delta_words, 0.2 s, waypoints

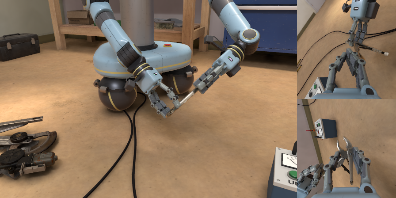R 70 338 676, 60 66 -45, -58 75 32, 38. L 154 267 685, -74 52 -43, -10 55 83, 0. Camera 502, -1 41 91, 100 2 0

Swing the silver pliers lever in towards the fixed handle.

R up 1 tipaway 0 close 38 L left 1 down 12 away 15 cw 1 tipleft 1 open 1
